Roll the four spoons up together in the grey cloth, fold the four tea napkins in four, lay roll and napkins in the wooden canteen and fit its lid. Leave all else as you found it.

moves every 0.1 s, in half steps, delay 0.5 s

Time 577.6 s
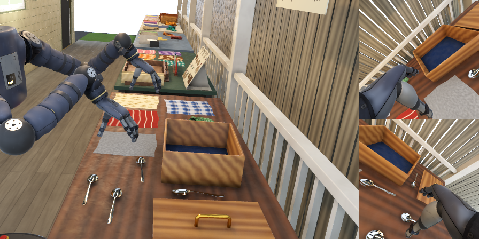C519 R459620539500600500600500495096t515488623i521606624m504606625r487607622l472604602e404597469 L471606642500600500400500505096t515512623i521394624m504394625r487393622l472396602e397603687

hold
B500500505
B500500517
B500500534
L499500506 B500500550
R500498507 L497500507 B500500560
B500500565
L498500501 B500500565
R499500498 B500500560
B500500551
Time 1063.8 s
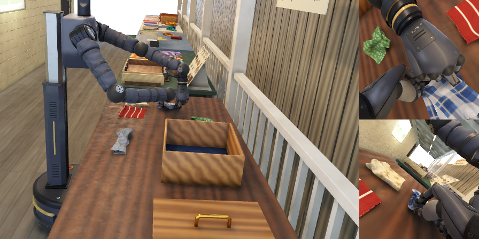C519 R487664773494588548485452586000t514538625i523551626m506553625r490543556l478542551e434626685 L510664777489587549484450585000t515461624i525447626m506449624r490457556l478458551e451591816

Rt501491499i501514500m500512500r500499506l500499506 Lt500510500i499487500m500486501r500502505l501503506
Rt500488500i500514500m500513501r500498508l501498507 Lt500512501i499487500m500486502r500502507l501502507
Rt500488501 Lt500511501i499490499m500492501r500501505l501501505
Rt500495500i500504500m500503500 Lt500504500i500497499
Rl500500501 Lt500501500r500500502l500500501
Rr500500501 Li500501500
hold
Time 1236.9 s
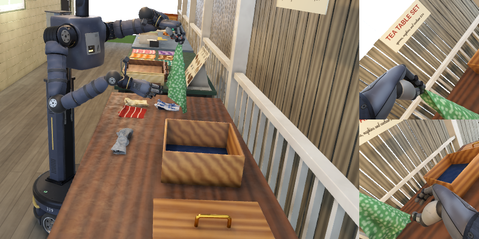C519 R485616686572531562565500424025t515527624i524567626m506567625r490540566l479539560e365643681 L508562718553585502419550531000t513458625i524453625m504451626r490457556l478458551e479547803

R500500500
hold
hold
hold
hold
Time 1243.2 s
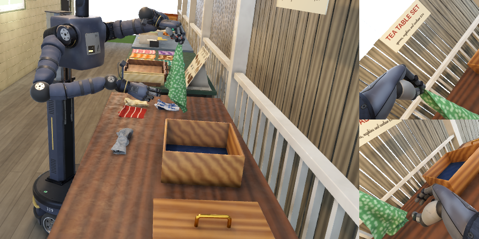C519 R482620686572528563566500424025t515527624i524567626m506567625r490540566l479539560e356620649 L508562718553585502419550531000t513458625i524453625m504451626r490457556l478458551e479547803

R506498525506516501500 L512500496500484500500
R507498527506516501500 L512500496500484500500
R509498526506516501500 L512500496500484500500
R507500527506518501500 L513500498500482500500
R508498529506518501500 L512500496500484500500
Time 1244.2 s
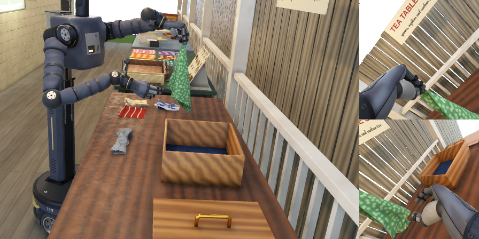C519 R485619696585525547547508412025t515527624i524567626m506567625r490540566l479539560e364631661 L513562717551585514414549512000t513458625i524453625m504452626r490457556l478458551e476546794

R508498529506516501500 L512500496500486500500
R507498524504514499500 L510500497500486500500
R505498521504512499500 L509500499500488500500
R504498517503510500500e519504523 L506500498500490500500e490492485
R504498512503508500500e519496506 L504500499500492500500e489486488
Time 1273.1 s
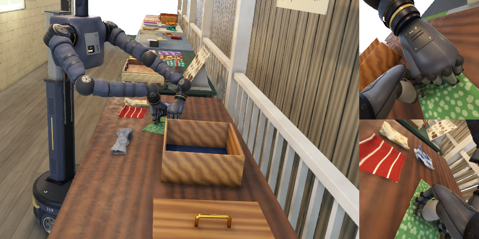C519 R483667710502600498536501593001t514537625i524554626m507552626r490540566l479539559e403612662 L504667702499600501536499593001t515467625i525451625m507450625r490460566l478461560e467598779

Rr500500497l500500498 Ll500499498
R502510499l500500498 Lr500499497l500499498
Rr499501498l500500498 Lr500499497l500499498
Rr499501498 Ll500499498
Rl500501499 L501512502r500499498l500499498
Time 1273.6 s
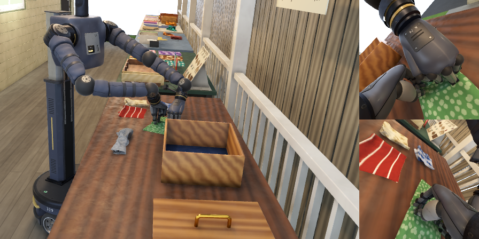C519 R483667710502600498536501593000t514538625i523552626m507552626r491540561l479540555e403612662 L504667702499600502536499593000t516464625i525450625m506449625r490460561l479460555e467598779

Rr500501499l500501499
Lr500499499
Rr500502499l500501499 Lr500498499
L501510502
hold
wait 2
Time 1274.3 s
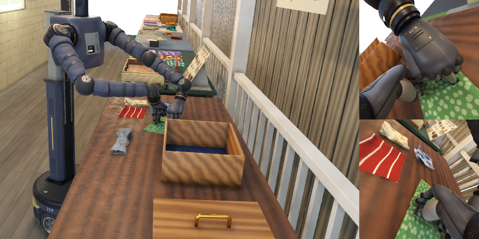C519 R483667710502600498536501593000t514538625i523552626m507552626r490541557l478541551e403612662 L504667702499600502536499593000t516464625i525450625m506449625r490458556l478458551e467598779

hold
R499502498 L501504502
R499494498 L501498502
R502486499 L501486502
R501474502 L500474503
R498466501 L498466501
R500460500 L501460502
R500458500 L501456502
R501454504 L501454504
R501454509503500500500 L500454507501500502500
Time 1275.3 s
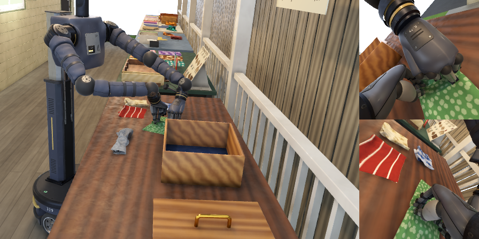C519 R483666710502600498536501593000t514538625i523551625m507552626r490543556l478542551e403612661 L504666702499600502536499593000t516463625i524450625m506449626r490457556l478458551e468598781

R501454512 L503452510503498500500
R502456513504500499500 L500454514504500499500
R502456516 L503456518504500499500e516474523
R501456519504500499500 L502458520504500499500
R504456522506500498500 L502458520504500499500
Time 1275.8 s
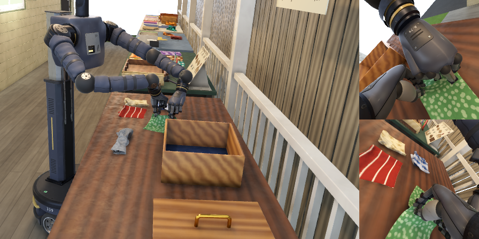C519 R483655711502600498536501593000t513538625i523551625m507552626r490543556l478542551e404608659 L504655703499600502536499593000t516463625i524450625m506449626r490457556l478458551e472595786

R502458523506500498500 L502458520504500499500
R502460523505500497500 L502460523506500498500
R504466526508500497500e510490503 L504466529508500497500
R506474533510500497500e509494506 L504472534511500495500
R506484540512500496500 L508482539514500495500
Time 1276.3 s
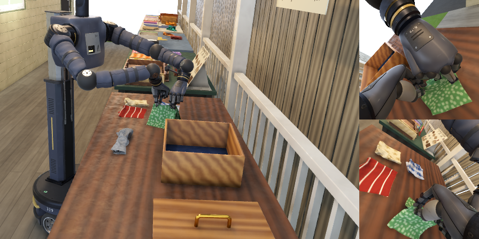C519 R484643714502600501536498593000t513538625i523551625m507552626r490543556l478542551e406604658 L505643706499600505536495593000t516463625i524450625m506449626r490457556l478458551e476589793

R507492544514500495500 L507494544515500497500
R508498546515500494500 L508498546514500495500
R510502545515500494500 L510500545514502495500
R507504544515500494500 L509502543517500496500
R507504544515500494500 L509504543515500494500e505484521
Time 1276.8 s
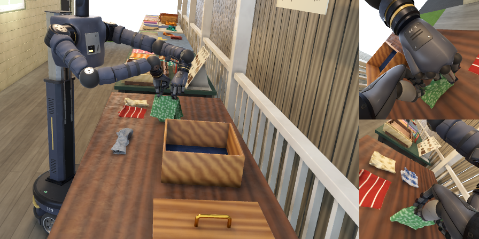C519 R485632722505599509536490593000t513538625i523551625m507552627r490543556l478542551e408602659 L506632715502599512535488593000t516463625i524450625m506449626r490457556l478458551e479583799

R507502544515500494500 L507504544515500494500
R509502543515500494500 L508502546515500494500
R508504546514500492500 L507502544514500495500
R507504544513500493500 L509502543514500495500
R507502541514500495500 L506502540514500495500
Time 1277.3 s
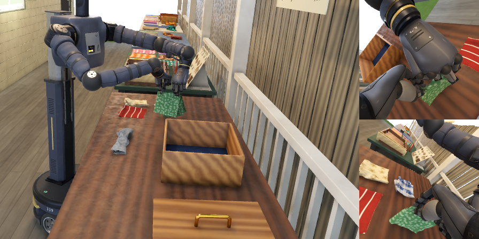C519 R487631734509597521535477591000t513538625i523551625m507553627r490543556l478542551e410607665 L509631726506597524535475590000t516463625i524450625m506448626r490457556l478458551e481580805

R507502534514500495500 L507502537514500495500
R507502530511500495500 L507502530512500496500
R505502524508502497500 L505502524508500497500
R501502519506502498500 L503502518506500498500
R500502514503500498500 L502502513504500499500
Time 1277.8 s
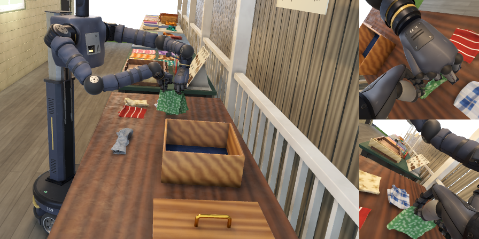C519 R490632748516592536533461586000t513538625i523551625m507553627r490543556l478542551e410614671 L511632740512591539533459585000t516463625i524450625m506448626r490457556l478458551e482577811

L500500507
L500500503502500499500
hold
hold
hold
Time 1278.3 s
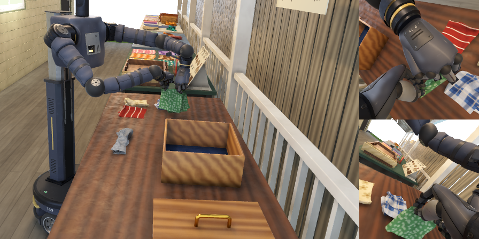C519 R492632756519588544532452582000t513538625i523551625m507553627r490543556l478542551e411618677 L513632749515587547531450581000t516463625i524450625m506448626r490457556l478458551e482576815

hold
hold
hold
hold
R499506496503500500500 L498504494
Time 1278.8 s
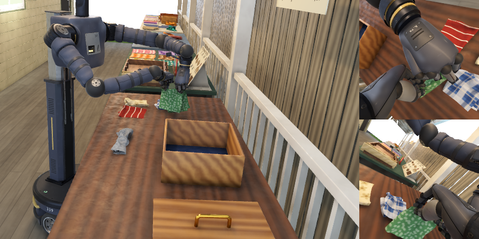C519 R492632757519587545531451581000t513538625i523551625m507553627r490543556l478542551e411618677 L513633750516586548531449580000t516463625i524450625m506448626r490457556l478458551e482576815

R496512491 L495510489
R494516485502500499500 L492518486502500499500
R493520483503500498500 L492522481503502498500
R490526480504500499500 L491524477503502498500
R490530475504500499500 L490526473503500498500
R488528469504500499500 L487526468503500498500e498502462
R486524463503500498500 L483524463503500498500
R484516460e474504477 L483514458502500499500
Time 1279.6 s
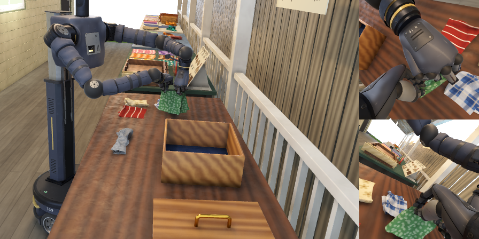C519 R491635755520586546531450581000t513538625i523551625m507553627r490543556l478542551e409619677 L512636747516586549531448580000t516463625i524450625m506448626r490457556l478458551e482577813

R480510458e476500473 L481508457
R480506458e474500474 L481504457
R481504457 L483504458
R483504456 L481504457
R481504457 L481504457
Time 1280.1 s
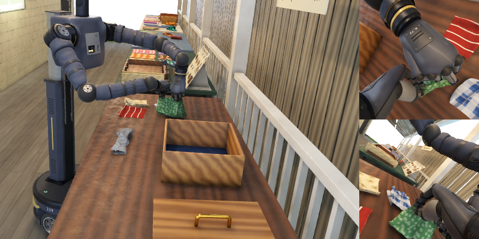C519 R488642747521584549530446579000t513538625i523551625m507553627r490543556l478542551e402624674 L509642739518583552530445578000t516463625i524450625m506448626r490457556l478458551e481579804

R483506458 L481504457
R483508458 L483506458
R481512460 L483512458
R483514458 L481516460
R485520462 L482520461
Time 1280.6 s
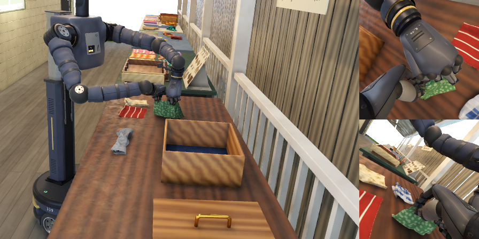C519 R482644735521584549530446579000t513538625i523551625m507553627r490543556l478542551e394624667 L504644726518584552530445578000t516463625i524450625m506448626r490457556l478458551e478581793

R486528466498500501500 L486526466498500501500
R487532468497500502500 L488530469
R489532471 L489532471496500501500
R489534474497500502500 L487534472
R489534474 L487534472497500500500
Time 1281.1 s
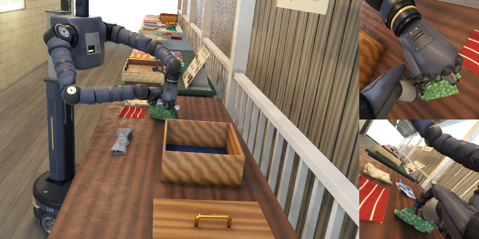C519 R478647723521584549530446579000t513538625i523551625m507553627r490543556l478542551e387624662 L498647715518584552530445578000t516463625i524450625m506448626r490457556l478458551e473582781

R489532474497500500500 L489532474497500500500
R490528475497500500500e493498493 L491528477496500501500
R493524480497500502500 L493522480
R494520485 L493520483
R495514489 L493514487
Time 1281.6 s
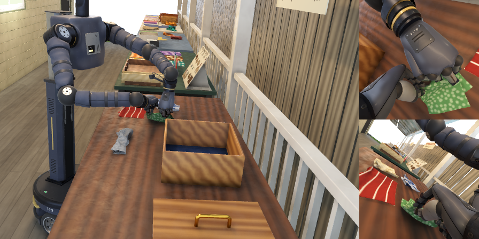C519 R474656715520586547531449580000t513538625i523551625m507553627r490543556l478542551e383626661 L495656706517585550531447579000t516463625i524450625m506448626r490457556l478458551e466587771

R497510492 L497508492
L499504496
hold
L501500502498500501500
hold
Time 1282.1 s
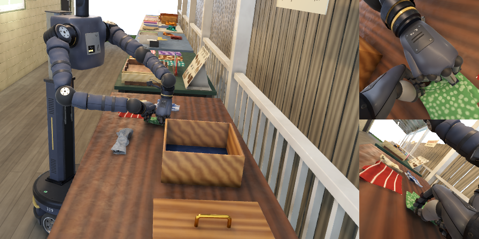C519 R472663709519587546532450581000t513538625i523551625m507553627r490543556l478542551e381626660 L492663700516586549531449580000t516463625i524450625m506448626r490457556l478458551e458590762

hold
hold
Lt501480493
Rt503514495i499496498m499495496r500500502l500499501 Lt501486495i498503499m499504497r500501502l500501501
Rt502501498i501506500m499505498r500499504l501499503 L500500500t500499498i499493500m500494499r500502506l501503503
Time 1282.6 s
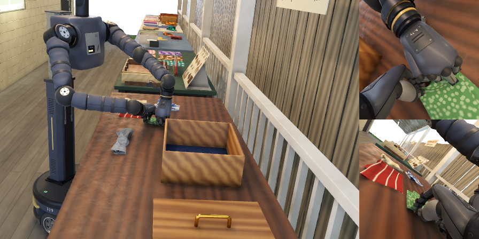C519 R471664708519587546532450581000t513538625i523551625m507553627r490543556l478542551e380626660 L492664700516586548531449580000t516463625i524450625m506448626r490457556l478458551e455590759

Rt502492499i501514501m499511499r500499506l501497506 Lt500507499i500487500m500488499r500501506l501502505
Rt501489500i500513500m500511500r500499504l501498507 Lt500510500i500486500m500488500r500502508
Li500490500l500500503
Rt500495501i500503500m500503500r500500502 Lt500504500i500496500
Rt500499500l500500502 Ll500500502
Rr500500502l500500501
Rr500500502 Lm500501500l500500502
hold
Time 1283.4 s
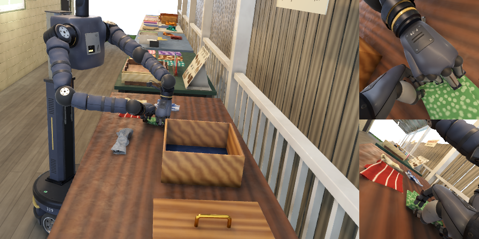C519 R471664708519587546532450581014t515533624i524562626m506562625r490541562l479539556e380626660 L492664700516586548531450580014t515467624i524439625m506438625r490459562l479460555e455590759

hold
R495496493497500500500r500499501 L499492498498500501500
R492490486496500501500 L499484496496500501500l501501501
R492480481494500502500 L499474496494500502500
R492472481492502503500 L502466499492500503500
R491462487488506504500 L505458504488500504500
R490452490485510506500 L508454511486500505500e548484557
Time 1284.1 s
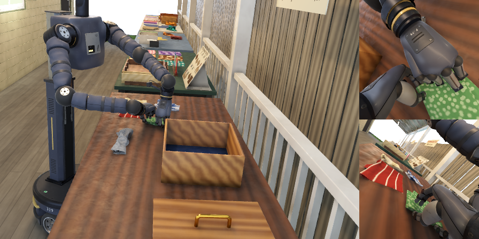C519 R471664708519587546532450581021t515529624i524565626m506565625r490541565l479539560e380626660 L492664700516586548531450580021t516471624i524435625m506435625r490460566l478460559e455590759

R488446487481516508500 L508458529486500505500e552484573
R483446480483522510500 L505466545485502506500
R483454476485526510500 L503482559486502505500
R483462476488528511500 L501494566489502505500
R481468474491528511500 L499498567489504505500
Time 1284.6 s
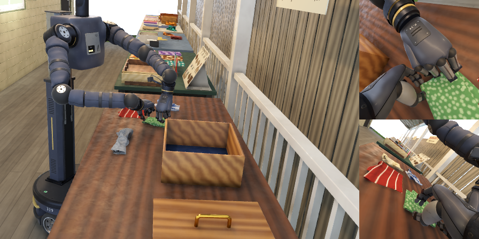C519 R469659704518590540534456583021t515529624i524565626m506565625r490540566l479539560e377622655 L492657699515589543532455583021t516471624i524435625m506436625r490460566l479461560e463588768

R482468471490528510500 L499498567488504504500
R482468471490528510500 L499500567488502504500
R482468471491530511500 L498504566489502505500
R482470471491532511500e480466480 L493506559491504504500e501508570
R481474470493532510500 L488514553493506505500e499506560
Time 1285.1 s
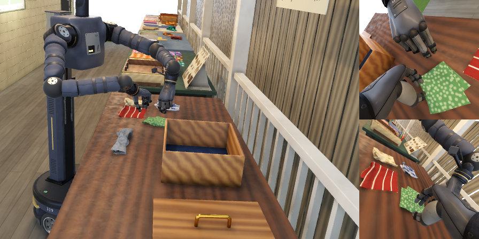C519 R465645697516597521555474579021t515529624i524565626m506565625r490540566l479539560e371612645 L494649711511595529535469588021t516471624i524435625m506436625r490460566l479461560e476588792

R481476470494532512500 L485518548495506503500
R483478470495532511500 L484518543495506503500
R484482474494528509500 L488516538497506502500
R486484478496524508500 L489514533497504502500
R490488483496518505500 L492510523
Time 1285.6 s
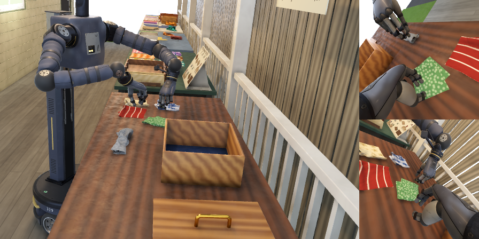C519 R459636689510599508578487562021t515529624i524565626m506565625r490540566l479539560e365603639 L493649729508598518539480590021t516471624i524435625m506436625r490460566l479461560e479591816

R492492489498512504500 L494506516498502501500
R497494495500506503500 L497504510
R499498498498502501500
R500500500
hold
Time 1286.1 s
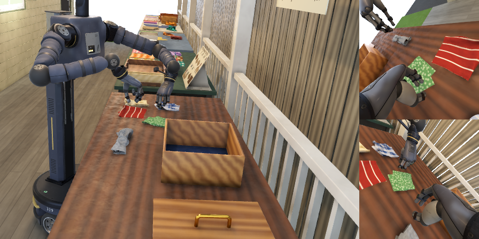C519 R454630681502600501593498538021t515529624i524565626m506565625r490540566l479539560e361598636 L489654740507599513544485588021t516471624i524435625m506436625r490460566l479461560e477594829

L499500498
L499508498
L499518496
L498526494
L498530494
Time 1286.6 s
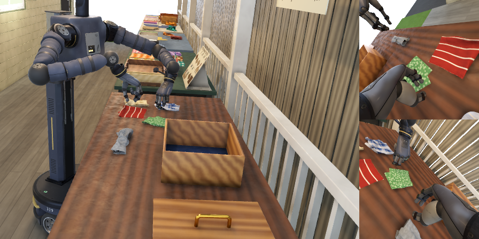C519 R453629679500600499595500532021t515529624i524565626m506565625r490540566l479539560e361597636 L489655742506599513545486588021t516471624i524435625m506436625r490460566l479461560e477595831

L498532494
L498530497
L499522498
L500516500
L500508500
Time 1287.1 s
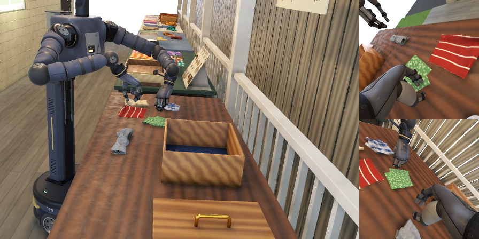C519 R453629679500600499595500532021t515529624i524565626m506565625r490540566l479539560e361597636 L488659741506599513545486588021t516471624i524435625m506436625r490460566l479461560e476597830

hold
hold
L500500500
L500502500
hold
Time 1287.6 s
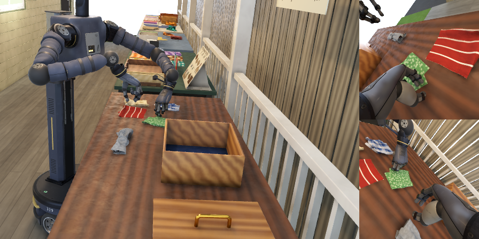C519 R453629679500600499595500532021t515529624i524565626m506565625r490540566l479539560e361597636 L488666741506599513545486588021t516471624i524435625m506436625r490460566l479461560e475600828

L500502500
L500502500
L500504500
hold
L497502500500498500500
L496504501500496500500
L492502499500494500500
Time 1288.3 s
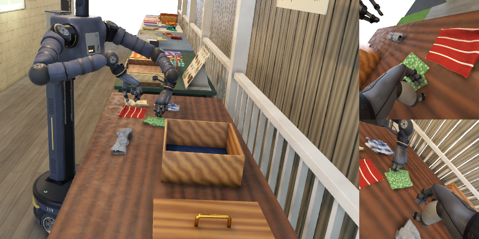C519 R453629679500600499595500532021t515529624i524565626m506565625r490540566l479539560e361597636 L488666741506599513545486588021t516471624i524435625m506436625r490460566l479461560e475600828

L489502498500494500500
L486504498500492500500m501499500
L482504496500488500500
L479504495500488500500i500498501
L480504497500488500500i500497501m500498500
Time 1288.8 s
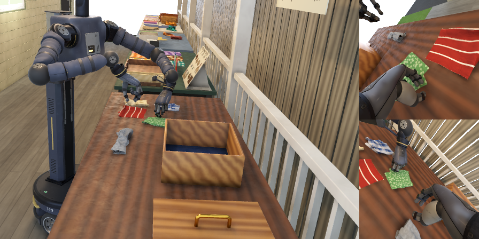C519 R453629679500600499595500532021t515529624i524565626m506565625r490540566l479539560e361597636 L488667740506599512544486589020t516471624i524436625m506436625r490460566l479461560e475601828

L482504496500488500500
L482504496501488502500i500496501
L483502497501490502500i501495501m500499501
L486504498500492500500
L490504497500494500500i501495501
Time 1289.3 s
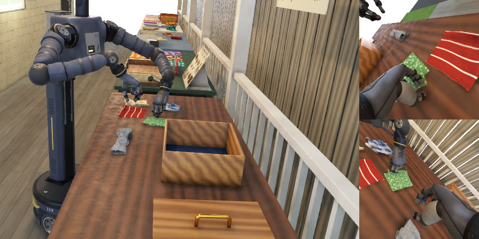C519 R453629679500600499595500532021t515529624i524565626m506565625r490540566l479539560e361597636 L484667739505599513536486592019t516471624i524437625m507436625r490460566l479461560e474601830

L494504499502494499500
L496504501
hold
Li501496501
hold
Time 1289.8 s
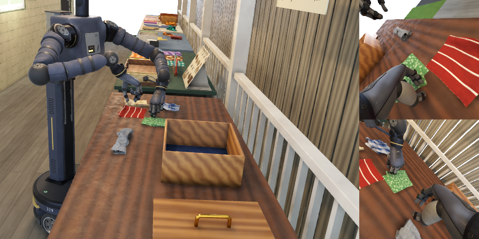C519 R453629679500600499595500532021t515529624i524565626m506565625r490540566l479539560e361597636 L479667738504599513526487596020t516471624i523436625m507435625r490460566l479461560e474602831

hold
Lm499499500
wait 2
L500494503500500503500
L501482504m500500501
L503468508498496501500i500500501m501501500
L505458514496494501500i500503500
L508448521496490501500
L511442529496486501500
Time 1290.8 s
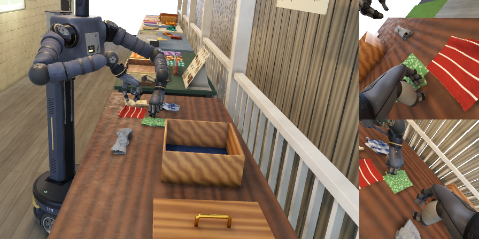C519 R453629679500600499595500532021t515529624i524565626m506565625r490540566l479539560e361597636 L478667738504599513523486596021t516471624i524435625m506435625r490460566l479461560e474602831

L514434537494482502500i499501499
L516430543491482501500
L520432552493480500500
L525438559496480501500
L531448564496480501500
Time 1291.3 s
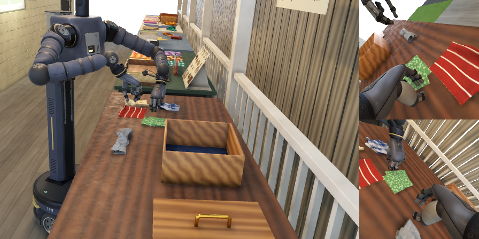C519 R453629679500600500595500532021t515529624i524565626m506565625r490540566l479539560e361597636 L479657741502599511519489598021t516471624i524434626m507435625r490460566l479461560e474599837

L536458568497480500500
L538466571498480501500e472466557
L537468572500482500500
L538470574500482500500
L540468572500482500500
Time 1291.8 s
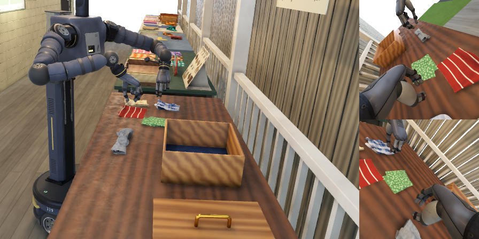C519 R453629679500600500595500532021t515529624i524565626m506565625r490540566l479539560e361597636 L485639754500600504501496600021t516471624i523435625m507435625r490460566l479461560e471590853

L540468572500480500500
L540468572500480500500
L538470574500482500500
L538470574500482500500
L538470571500482500500
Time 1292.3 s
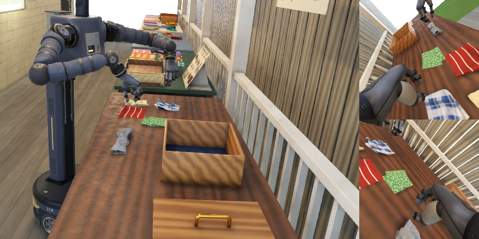C519 R453629679500600500595500532021t515529624i524565626m506565625r490540566l479539560e361597636 L495629773499600502482498598021t516471624i523435625m507435625r490460566l479461560e462582869

L537470569499482498500
L533472563499484498500
L528476553500486500500
L523480543500488500500
L518484536500490500500
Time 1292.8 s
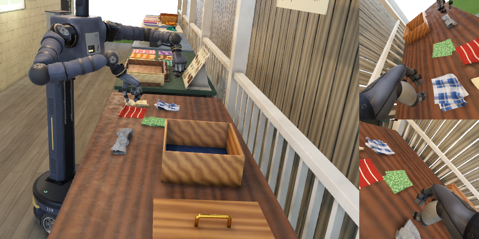C519 R453629679500600499595500532021t515529624i524565626m506565625r490540566l479539560e361597636 L506620794499600502464498593021t516471624i523435625m507435625r490460566l479461560e453576880

L514490527500492500500
L510492517
L504496509500498500500
hold
hold
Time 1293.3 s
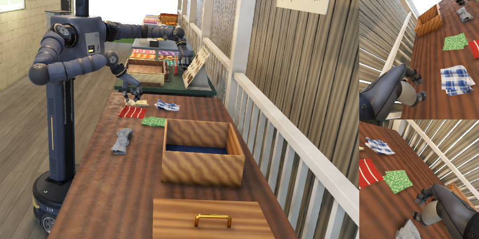C519 R453629679500600499595500532021t515529624i524565626m506565625r490540566l479539560e361597636 L515613810500600500451499587021t516471624i523435625m507435625r490460566l479461560e447572885

L500500500
hold
B500500499
B500500497
B500500494
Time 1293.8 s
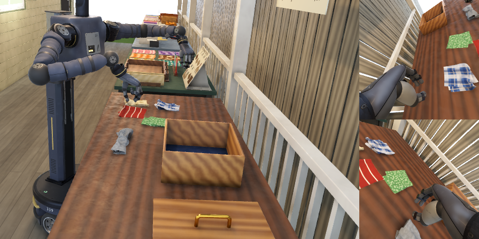C519 R453629679500600499595500532021t515529624i524565626m506565625r490540566l479539560e361597636 L517611815499600500447499585021t516471624i523435625m507435625r490460566l479461560e445571886

B500500491
B500500489
B500500488
B500500487
B500500486
B500500484
B500500484
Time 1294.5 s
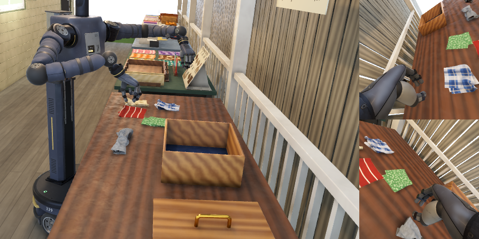C519 R452629678500600499595500531021t515529624i524565626m506565625r490540566l479539560e358597636 L518611812499600500449500586021t516471624i523435625m507435625r490460566l479461560e447571884

B500500483
B500500484
B500500484
L500500500 B500500484
B500500485
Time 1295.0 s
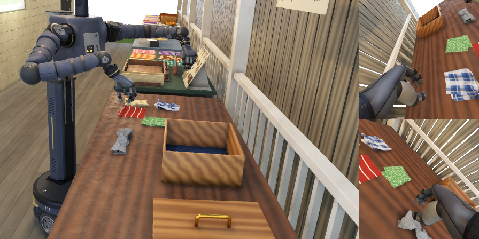C519 R446629672500600499597500525021t515529624i524565626m506565625r490540566l479539560e351597636 L520611803499600500454499589021t516471624i523435625m507435625r490460566l479461560e453571880

B500500487
B500500488
B500500490
B500500492
B500500494
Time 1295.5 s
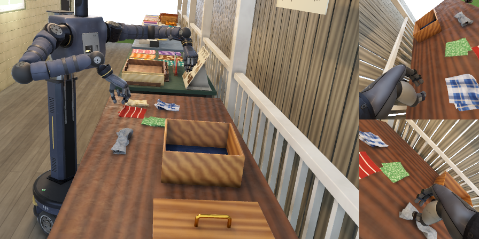C519 R440629667500600499598500519021t515529624i524565626m506565625r490540566l479539560e343597637 L521611793499600500460499592021t516471624i523435625m507435625r490460566l479461560e460571873

B500500496
hold
hold
hold
hold
